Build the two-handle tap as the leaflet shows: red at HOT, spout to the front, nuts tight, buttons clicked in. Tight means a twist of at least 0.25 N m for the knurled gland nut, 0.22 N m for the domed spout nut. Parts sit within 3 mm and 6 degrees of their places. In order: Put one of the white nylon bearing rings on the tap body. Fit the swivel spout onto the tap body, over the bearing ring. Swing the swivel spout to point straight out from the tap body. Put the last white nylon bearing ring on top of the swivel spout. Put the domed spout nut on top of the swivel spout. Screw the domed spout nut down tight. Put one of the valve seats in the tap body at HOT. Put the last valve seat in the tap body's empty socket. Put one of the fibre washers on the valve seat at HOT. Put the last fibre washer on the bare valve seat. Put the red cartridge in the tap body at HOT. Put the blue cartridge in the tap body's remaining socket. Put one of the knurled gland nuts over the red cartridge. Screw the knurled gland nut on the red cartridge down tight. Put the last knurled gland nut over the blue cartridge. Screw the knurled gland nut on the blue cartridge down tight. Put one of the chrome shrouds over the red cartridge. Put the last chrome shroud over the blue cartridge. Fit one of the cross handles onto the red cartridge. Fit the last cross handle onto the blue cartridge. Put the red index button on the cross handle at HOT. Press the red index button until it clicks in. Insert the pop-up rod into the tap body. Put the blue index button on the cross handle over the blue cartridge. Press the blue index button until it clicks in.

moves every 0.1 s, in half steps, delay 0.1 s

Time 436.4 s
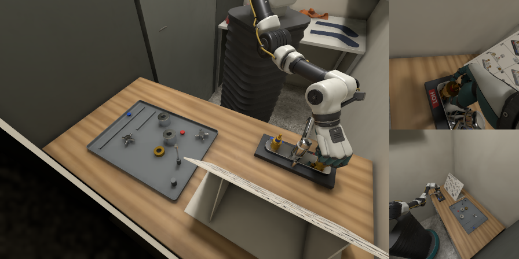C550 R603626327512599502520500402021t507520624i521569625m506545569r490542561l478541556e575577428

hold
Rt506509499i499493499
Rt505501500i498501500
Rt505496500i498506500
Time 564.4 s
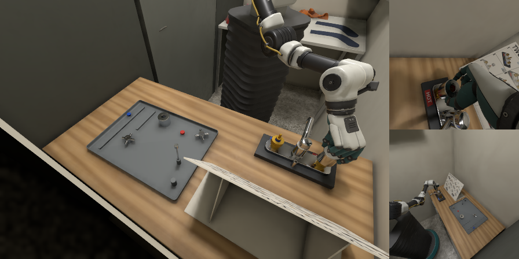C550 R603617327500600500524500403030t515515624i516576625m506545563r490543556l478542551e579575428

R501508504
R501506502
R501508502
R501506502
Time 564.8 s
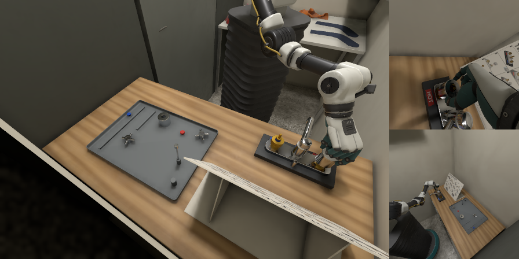C550 R603619327500600500524500403030t515515624i516576625m506545563r490543556l478542551e579575428

R501506504
R501508504
R501508504
R501506502
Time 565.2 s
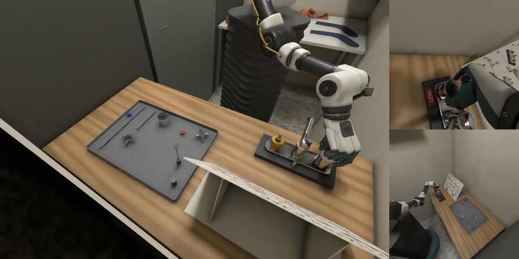C550 R603622327500600500524500403030t515515624i516576625m506545563r490543556l478542551e578576428

R501510504
R501494502
hold
hold
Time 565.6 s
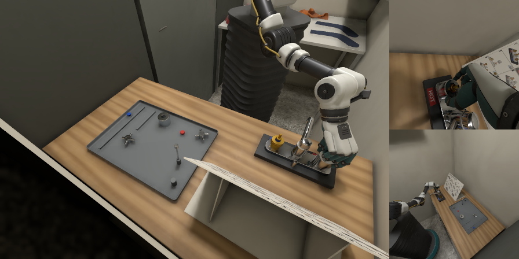C550 R603623327500600501524501403030t515515624i516576625m506545563r490543556l478542551e578576428

R501494504
hold
hold
R501498504
R501502504
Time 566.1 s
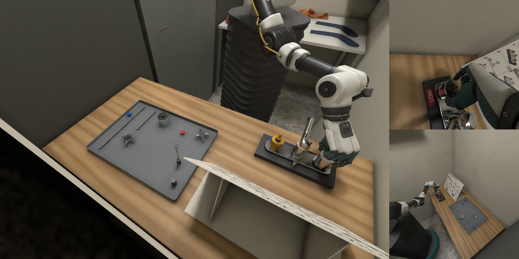C550 R603622327500600500524500403030t515515624i516576625m506545563r490543556l478542551e578576428

R501504504
R501506502
R501504502
hold
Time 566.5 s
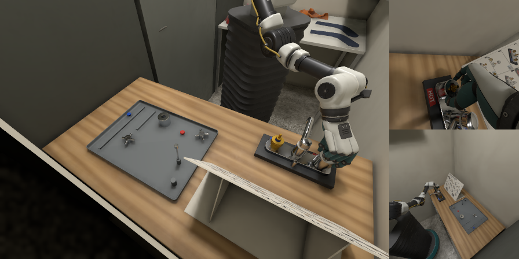C550 R603623327500600500524500403030t515515624i516576625m506545563r490543556l478542551e578576428

R501496504
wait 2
Rt500510499i500490498
Rt500504500i500496500
Rt500499500i500501500
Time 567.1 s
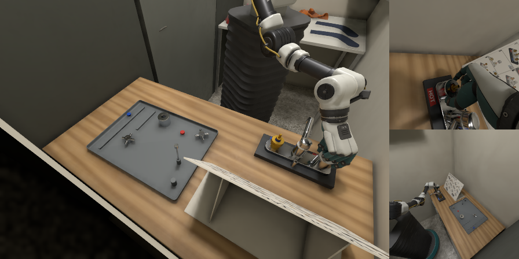C550 R603624327500600500524500403030t515515624i515576625m506545563r490543556l478542551e578576428

Rt500497500i501503500
Rt500496500i501504500
Rt500492500i500509500m500499504r500498504l500499503
Rt500495500m500498507
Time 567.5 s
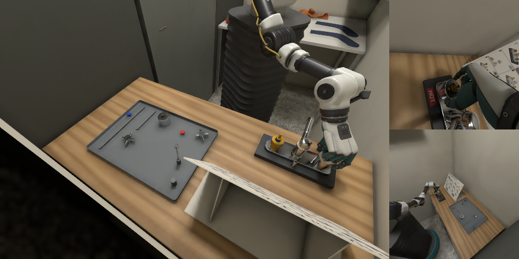C550 R603624327500600500524500403036t515511624i516580626m506545563r490543556l478542551e578576428

Rm500499509r500498507l501498506
Ri500501500l500499503
Rm500501504r500500504l500500503
R501494502t500501500r500500502l500500502
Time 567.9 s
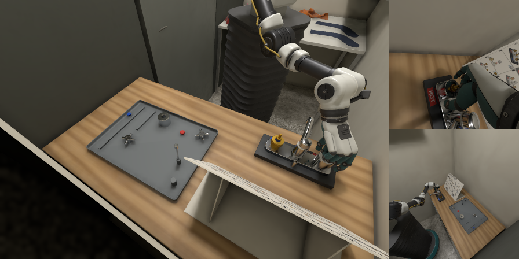C550 R603624327500600500524500403043t515507624i515586626m506543572r490541563l478540556e578576428

R501480502m500500503r500500502
R499460503m500500502
R490436508500504500500m500500501r500500501l501500501
R476424517500508500500
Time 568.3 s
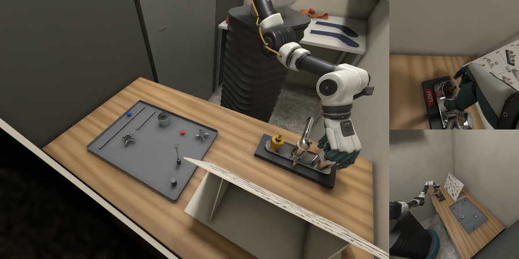C550 R602617328500600500523500403042t515508624i515586626m506543575r490541565l478540558e578576428

R450432528500516500500
R426452538500524500500l500499501
R406474547500532500500
R397488550500536500500
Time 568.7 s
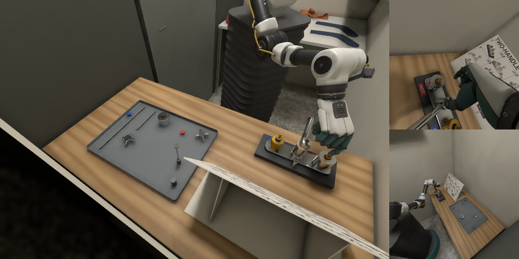C550 R591607333500600500510500401042t515508624i515586626m506543575r490541566l479539559e574580431

R394498553501536502500
R395498553503536501500
R395498553503536501500
R395496551500536500500
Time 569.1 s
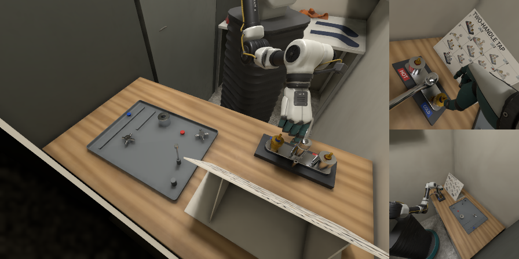C550 R569607343500600500485500401042t515508624i515586626m506543575r490541566l478539560e562590439

R394498553500536500500
R394498553500538500500
R395498553501536502500
R397502550501536502500
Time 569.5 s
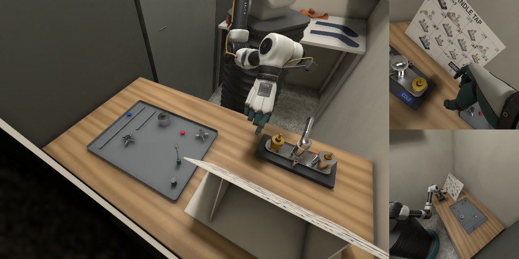C550 R548607353501600500460500408042t515508624i515586626m506543575r490541566l478539560e545594446

R410524546503530501500
R426548538502526499500
R455558524500516500500
R480550511
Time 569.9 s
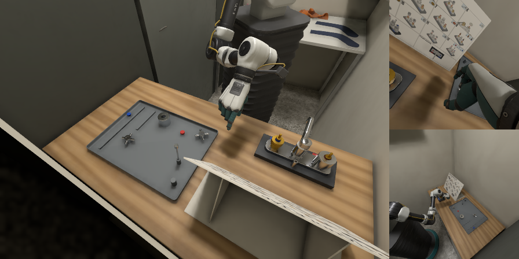C550 R530614362501600500442501418042t515508624i515586626m506543575r490541566l478539560e526594454

R499528503
R503510501
hold
hold
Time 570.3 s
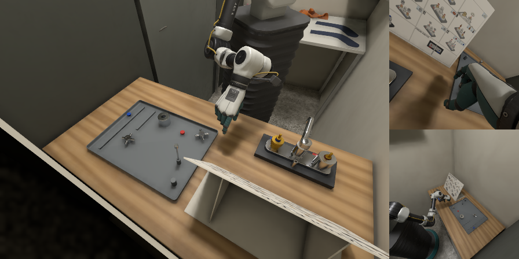C550 R529619362500600500441500419042t515508624i515586626m506543575r490541566l478539560e525595458

hold
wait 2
R504496499
hold
hold
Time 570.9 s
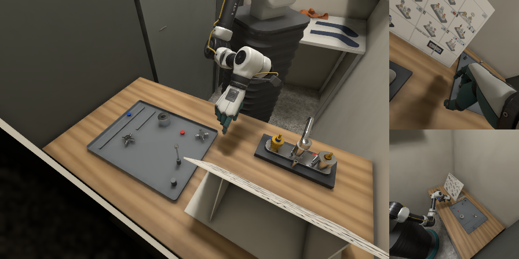C550 R529619362500600500441500419042t515508624i515586626m506543575r490541566l478539560e525595458

hold
B499498499
B497493493
B494484485
B491475477
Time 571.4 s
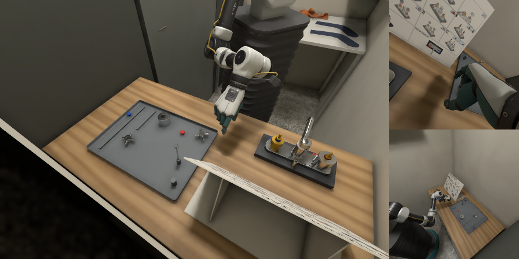C550 R527619363500600500441500419042t515508624i515586626m506543575r490541566l478539560e523595458

B489469472
B488466470
B488467471
B489472475
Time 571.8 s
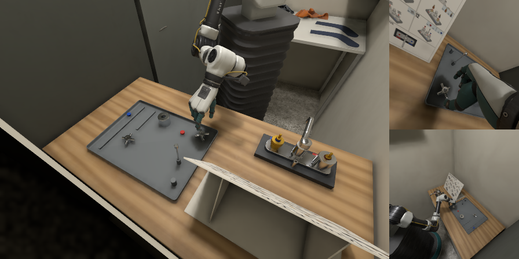C550 R502620368500600500435500424042t515508624i515586626m506543575r490541566l478539560e506595464

B492479481
B496488489
hold
hold
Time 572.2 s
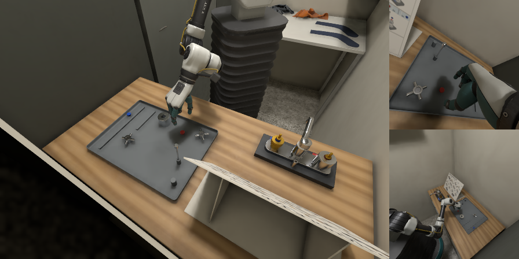C550 R484619374500600500430500428042t515508624i515586626m506543575r490541566l478539560e495595469

hold
hold
hold
hold
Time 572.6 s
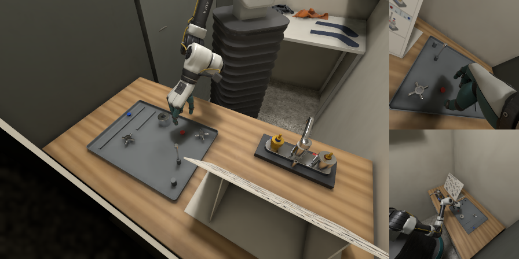C550 R486619374500600500430500428042t515508624i515586626m506543575r490541566l478539560e495595469

hold
hold
hold
hold
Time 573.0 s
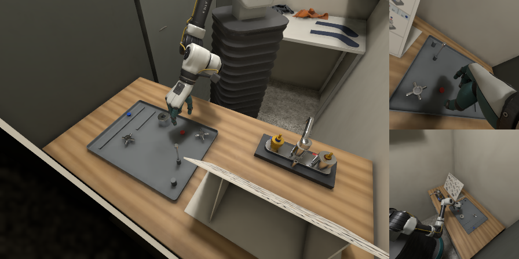C550 R485619374500600500430500428042t515508624i515586626m506543575r490541566l478539560e495595469

hold
R484498513500502500500
R465498525500506500500
R440496540500510500500
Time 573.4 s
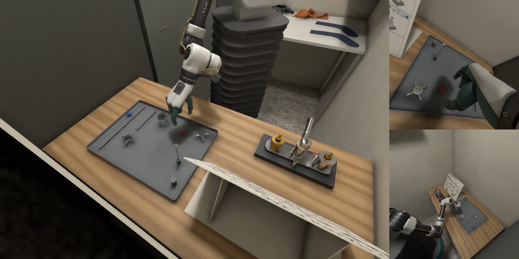C550 R483620375500600500430500429042t515508624i515586626m506543575r490541566l478539560e490593471

R423496551500512500500
R415498557500512500500
R422502554500512500500
R453512535500508500500
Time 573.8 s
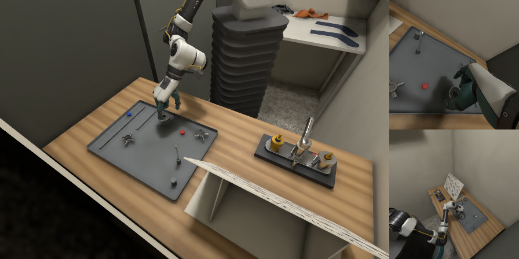C550 R469620384500600500425500434042t515508624i515586626m506543575r490541566l478539560e472584479

R483520515
R499520503
R502512499
hold
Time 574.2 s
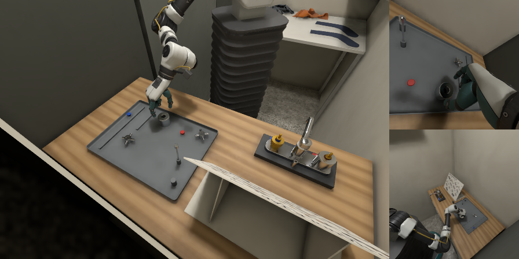C550 R462623389500600500423500437042t515508624i515586626m506543575r490541566l478539560e464577484

hold
hold
hold
hold
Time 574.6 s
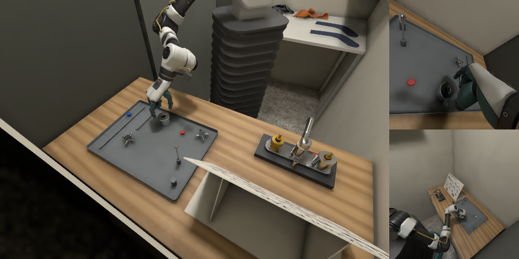C550 R462624389500600500423500437042t515508624i515586626m506543575r490541566l478539560e465577484

hold
R502514499
R501530497500502500500
R499538498
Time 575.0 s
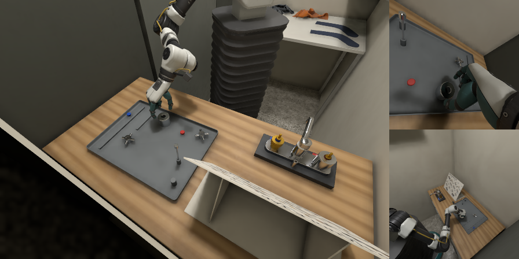C550 R462626388500600500423500437042t515508624i515586626m506543575r490541566l478539560e466578484

R501532497
R502520499
hold
hold
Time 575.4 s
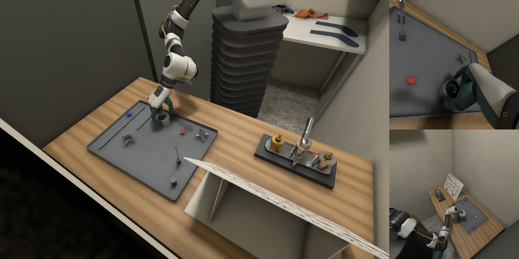C550 R462632388500600500422500437042t515508624i515586626m506543575r490541566l478539560e471583485

hold
Rt500504500i500496500
hold
Rt500504500i500496500
Rt500504500i500495500
hold
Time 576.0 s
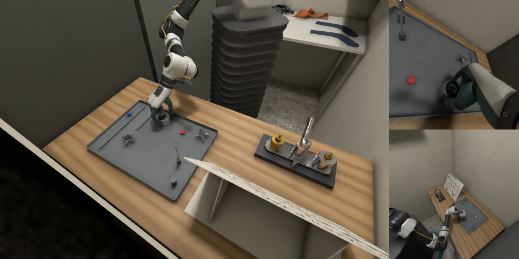C550 R462632388500600500422500437036t515512624i515582626m506543575r490541566l478539560e471583485

Rt500503500i500495500
Rt500503500i500495500
Rt500504500i500498500
Rt500503500i500497500m500500499
Rt500507499i500492499m500500497r500500498l501501498
Rt501511499i501488498r500500497
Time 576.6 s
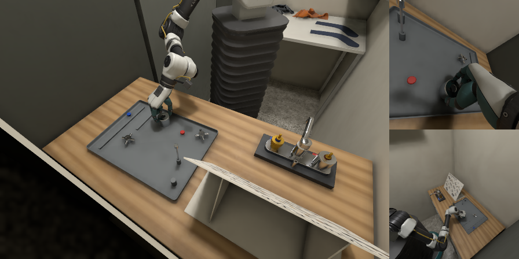C550 R462632388500600500422500437030t515515625i515577626m506544573r490541565l479539559e471583485

Rm500500497l501500497
Rt500513498i501487498m500500497r500500497l500500498
Rm500500497r500500497l500500498
R503486501m500500497l500500498
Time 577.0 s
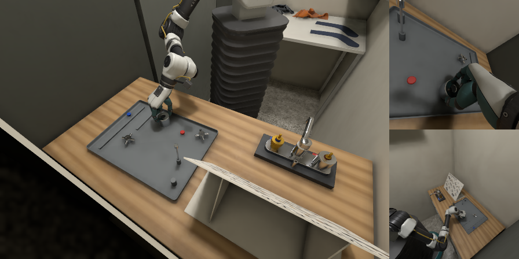C550 R462632388500600500422500437029t515515624i515576625m506544570r490541562l479540556e471583485

R503468501m500500497r500500497l501501498
R502444499
R502428499m500500497r500501497l500501498
R504418498501498502500
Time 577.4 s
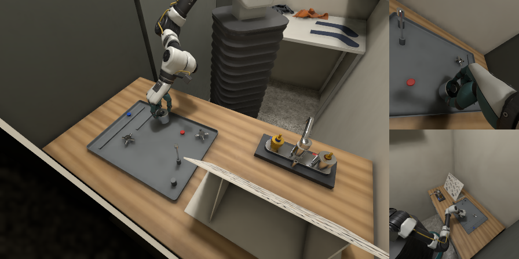C550 R462623388500600500422500437029t515516624i515576625m506544566r490541559l479541554e464577484

R508414498501496502500m500500497l500500498
R521416493500488500500m500501498r499501498l500501498
R538424487500478500500
R551438481502470499500
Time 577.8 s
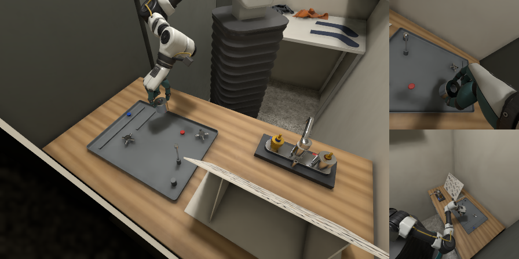C550 R464609387499600500426499433029t515516624i515576625m506544563r490542556l478541551e455563481

R559458479502466499500
R562474477500464500500
R566488475500462500500
R567494472500460500500
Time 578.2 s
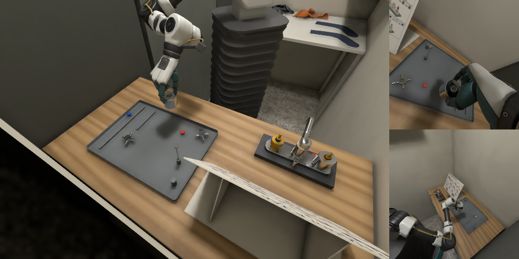C550 R476601383500600500444500417030t515516624i515576625m506545563r490542556l478542551e455562478

R567496472500460500500
R566498475500460500500
R566498475498460501500
R566498475497460499500
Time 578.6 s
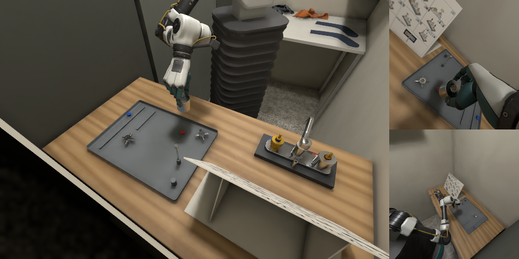C550 R489601378500600501469500405030t515516624i515576625m506545563r490542556l478542551e469579473

R567496477499460498500
R567498477500460500500
R567498477500460500500
R567498477500460500500
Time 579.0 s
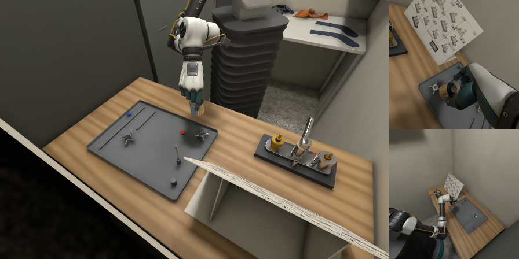C550 R502601373500600500497500400029t515516624i515575625m506545563r490542556l478542551e482587468

R567496477500460500500
R567496477500460500500
R565496478498460501500
R564496476498460501500
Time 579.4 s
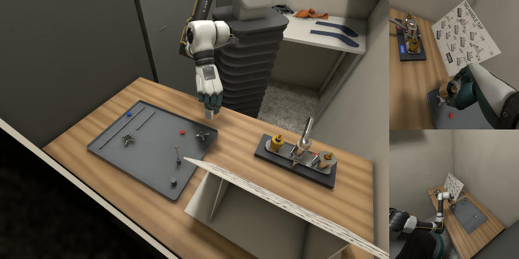C550 R515601368500600500525500403029t515516624i515575625m506545563r490542556l478542551e494591460

R565496478500460500500
R565496478500460500500
R567496477499460498500
R565496478499460498500
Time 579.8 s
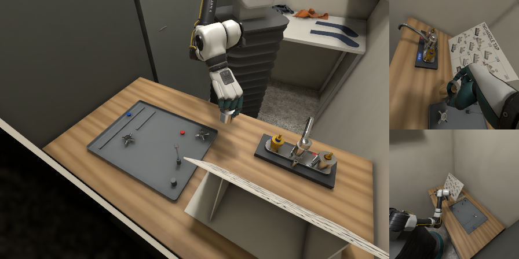C550 R528601363500600500551500414029t515516624i515575625m506545563r490542556l478542551e506592452

R565496478500460500500
R565496478500460500500
R565496478500462500500
R567496477497460499500
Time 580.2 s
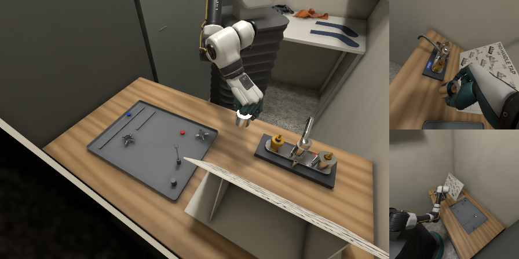C550 R541601358500600500573500432029t515516624i515575625m506545563r490542556l478542551e517588444

R566496480498460501500
R566494480500460500500
R566494480500460500500
R565496478500460500500
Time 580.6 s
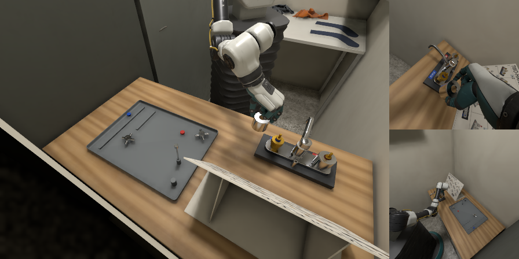C550 R556601352500600500591500458029t515516624i515575625m506545563r490542556l478542551e530580434

R565498478499460498500
R561510480499464498500
R556532482498466501500
R541544488498476501500
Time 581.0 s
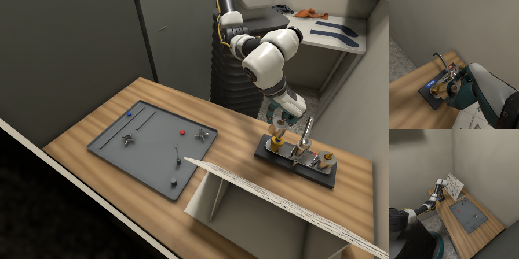C550 R567603348501600500598500480029t515516624i515575625m506545563r490542556l478542551e537572428

R522540495498486501500
R507528501
R502516504
R502508504
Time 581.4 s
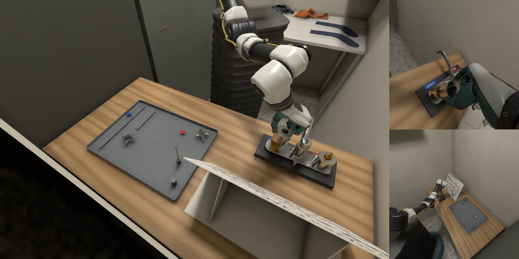C550 R571611346500600500599500490029t515516624i515575625m506545563r490542556l478542551e541566425

hold
hold
hold
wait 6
R500496504
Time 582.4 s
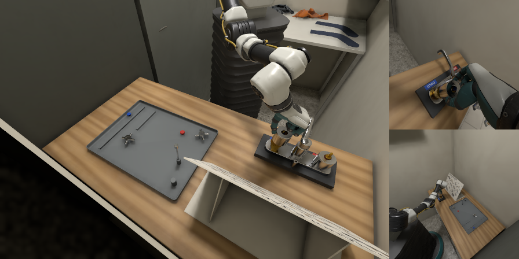C550 R571612347500600500599500489029t515516624i515575625m506545563r490542556l478542551e541567425

hold
hold
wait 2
R501498506
R500500509
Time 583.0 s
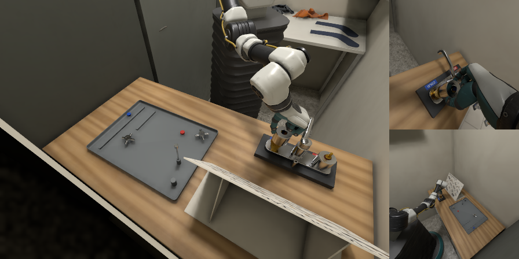C550 R571612347500600500599500489029t515516624i515575625m506545563r490542556l478542551e541567425

R499504512502500499500
R499504512
R500506509
R501506506
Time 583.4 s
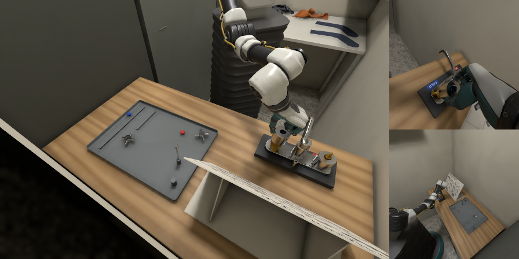C550 R570613348500600501599500489029t515516624i515575625m506545563r490542556l478542551e540569426

R501506502
R501508502
R501508502
R502506504
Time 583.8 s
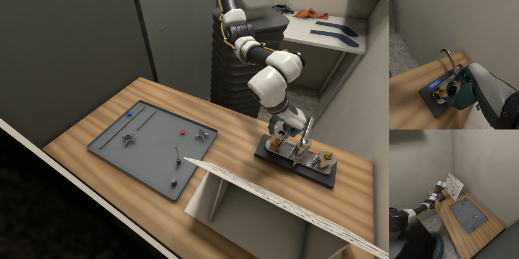C550 R570616349500600501599500489029t515516624i515575625m506545563r490542556l478542551e540569426

R502506504
R502508504
R502508504
R502508504
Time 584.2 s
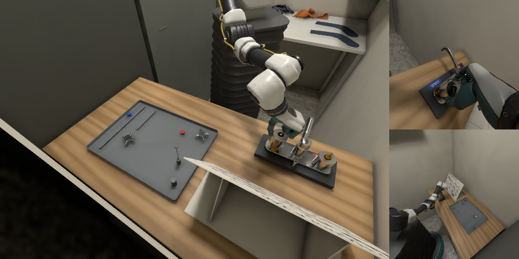C550 R570618349500600501599500489029t515516624i515575625m506545563r490542556l478542551e540569426

R501506502
R501506502
R501506502
R502508504
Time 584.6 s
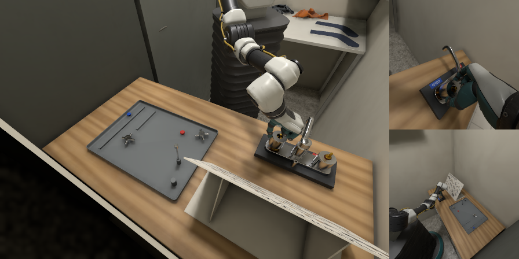C550 R570620349500600501599500489029t515516624i515575625m506545563r490542556l478542551e540569426

R502508504
R502508504
R502506504
R501506502
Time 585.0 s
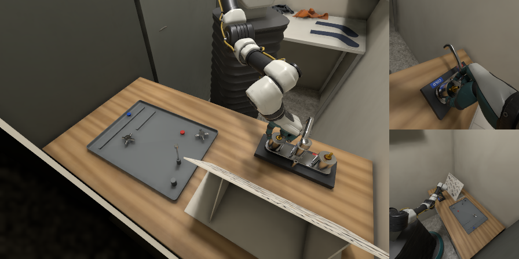C550 R570623349500600501599500489029t515516624i515575625m506545563r490542556l478542551e540569426

hold
hold
R502498504
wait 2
Rt501506499i501494499
Rt501500500i500499500
Rt500498500i500502500
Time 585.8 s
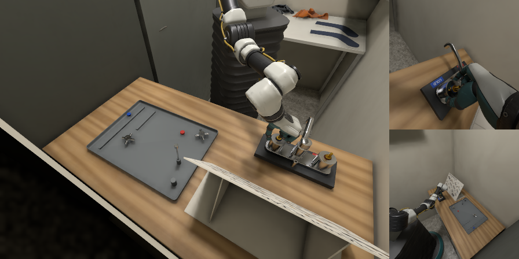C550 R570624349500600501599500489029t515516624i515576625m506545563r490542556l478542551e540569426

Rt500496500i500504500
Rt500494500i500508500m500499503r500499502l500499501
Rm500500506r500499506l501497503
Rt500498500i500504500m500499507r500499505l500499504
